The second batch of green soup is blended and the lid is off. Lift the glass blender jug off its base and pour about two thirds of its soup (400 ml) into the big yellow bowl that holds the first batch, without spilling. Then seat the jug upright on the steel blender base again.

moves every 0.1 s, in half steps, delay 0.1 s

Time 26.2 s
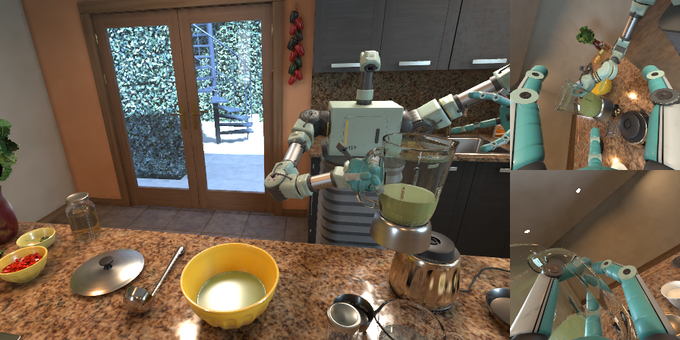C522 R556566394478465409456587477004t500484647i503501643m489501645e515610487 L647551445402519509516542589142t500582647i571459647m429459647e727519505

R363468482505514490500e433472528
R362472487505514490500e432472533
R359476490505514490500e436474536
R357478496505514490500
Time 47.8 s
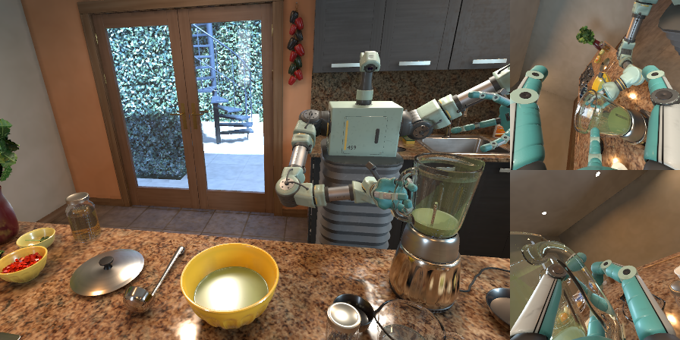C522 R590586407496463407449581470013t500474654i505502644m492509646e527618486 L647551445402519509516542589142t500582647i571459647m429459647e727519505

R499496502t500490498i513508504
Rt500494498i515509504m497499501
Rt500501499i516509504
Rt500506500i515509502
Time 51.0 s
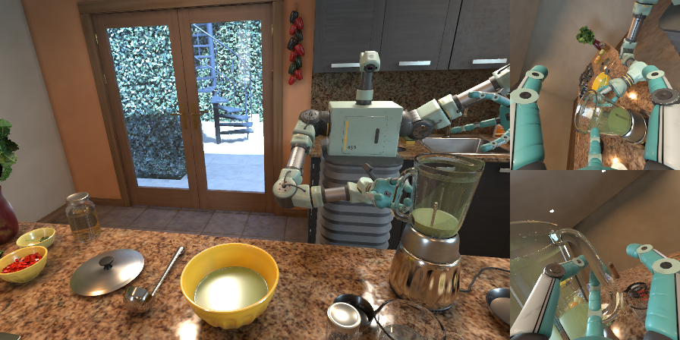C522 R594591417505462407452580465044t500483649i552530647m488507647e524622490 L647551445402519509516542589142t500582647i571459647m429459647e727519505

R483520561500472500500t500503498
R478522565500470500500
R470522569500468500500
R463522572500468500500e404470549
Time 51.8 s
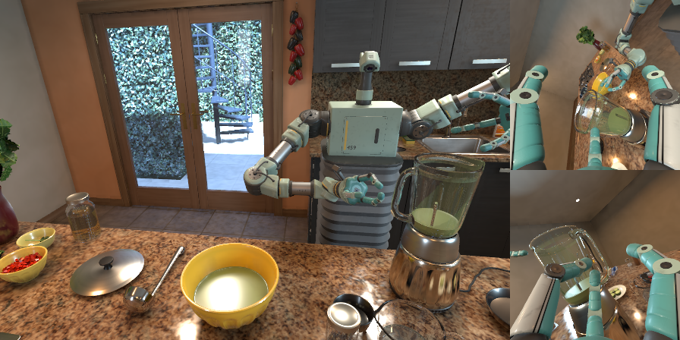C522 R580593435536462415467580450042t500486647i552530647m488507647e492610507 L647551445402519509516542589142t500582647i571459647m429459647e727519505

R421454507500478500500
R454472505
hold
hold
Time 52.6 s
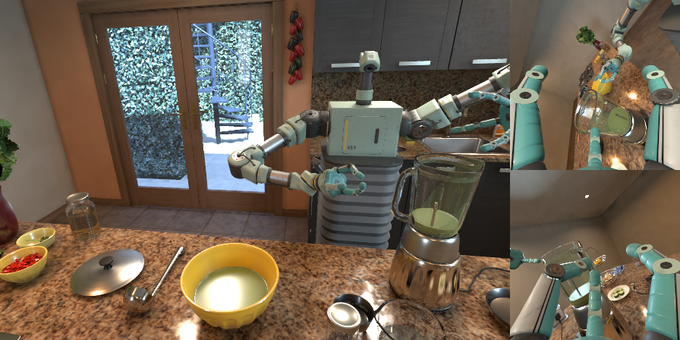C522 R571588435545462419472580447042t500486647i552530647m488507647e482601515 L647551445402519509516542589142t500582647i571459647m429459647e727519504

hold
R501496502
hold
hold
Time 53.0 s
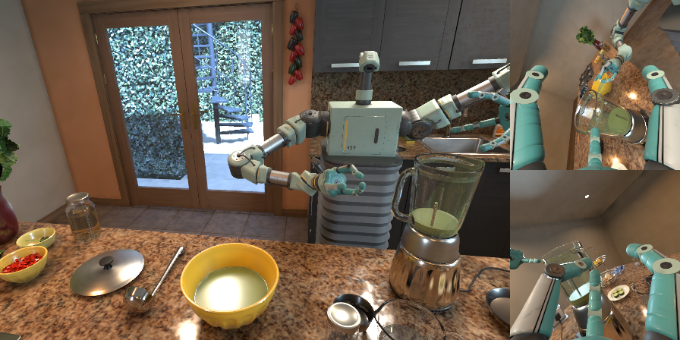C522 R571588435545462419472580447042t500486647i552530647m488507647e482601515 L647551445402519509516542589142t500582647i571459647m429459647e727519505

hold
hold
hold
hold
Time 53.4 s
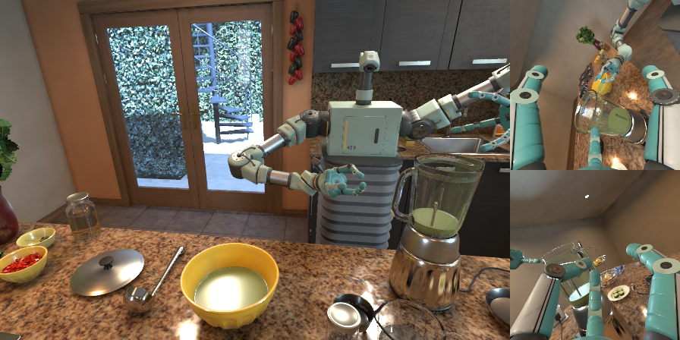C522 R571588435544462419472580447042t500486647i552530647m488507647e482601515 L647551445402519509516542589142t500582647i571459647m429459647e727519505

hold
hold
hold
hold
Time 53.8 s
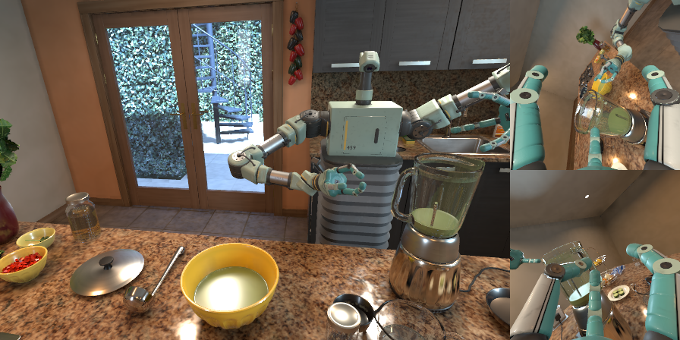C522 R571588435545462419472580447042t500486647i552530647m488507647e482601515 L647551445402519509516542589142t500582647i571459647m429459647e727519505

hold
hold
hold
hold
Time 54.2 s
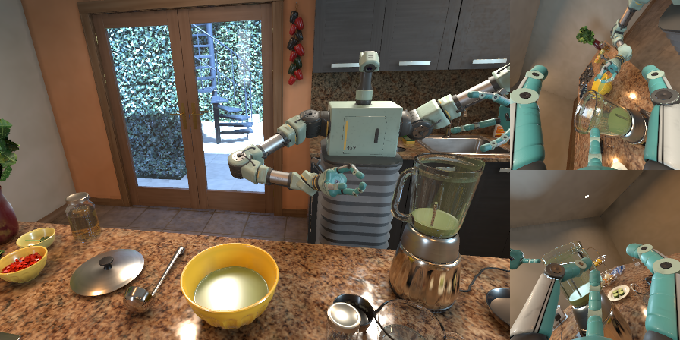C522 R571588435544462419472580447042t500486647i552530647m488507647e482601515 L647551445402519509516542589142t500582647i571459647m429459647e727519505

hold
hold
hold
hold
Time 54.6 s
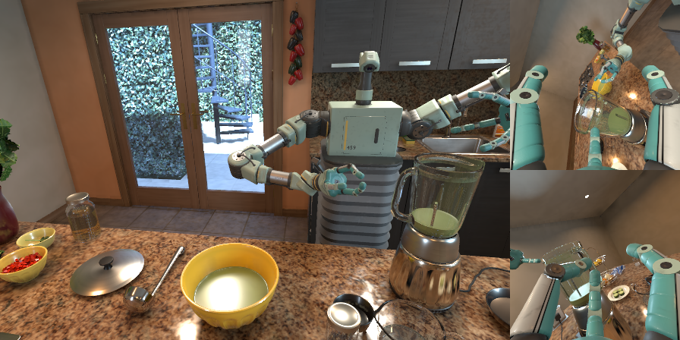C522 R571588435544462419472580447042t500486647i552530647m488507647e482601515 L647551445402519509516542589142t500582647i571459647m429459647e727519505

done
